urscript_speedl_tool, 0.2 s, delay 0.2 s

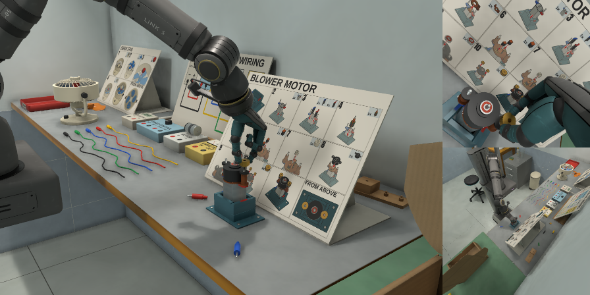R 46 275 791, -14 99 -4, 82 14 55, 8, tips 13 25 104, 13 53 105, 6 37 53. Base. Camera 411, 0 30 95, 100 1 0

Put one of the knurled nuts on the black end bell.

speedl(in_tool([-0.001, 0.003, 0.023, 0.00, 0.00, 0.00]), a=5)
rq_move(255)
set_thumb([0.000, 0.000, 0.000])
set_index([0.000, 0.000, 0.000])
set_middle([0.000, 0.000, 0.000])
set_base([0.000, 0.000, 0.00])
